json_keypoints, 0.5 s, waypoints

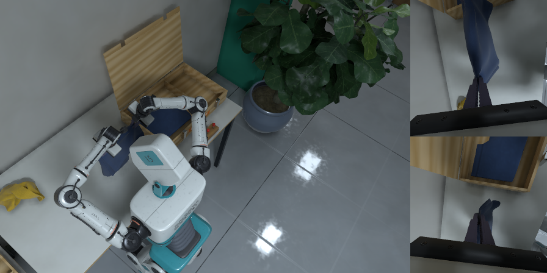R 461 -207 1091, 36 3 -93, -93 -6 -36, 7. L 449 15 1092, 35 0 -94, -94 -6 -35, 5. Base. Camera -321 504 2528, 26 -52 -82, -78 -61 13
{"right": {"points": [418.4, -210.8, 1203.5, 473.8, -206.5, 1096.3, 448.2, -208.0, 1086.5]}, "left": {"points": [407.4, 15.0, 1204.9, 437.8, 14.6, 1088.2, 461.0, 16.0, 1096.8]}, "base": [0.0, 0.0, 0.000]}

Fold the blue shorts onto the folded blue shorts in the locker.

{"right": {"points": [410.0, -208.2, 1240.4, 477.7, -206.4, 1140.5, 454.8, -207.8, 1128.3]}, "left": {"points": [397.3, 15.0, 1241.3, 444.6, 15.4, 1130.6, 462.3, 16.5, 1140.0]}, "base": [-0.7, -0.1, 0.000]}
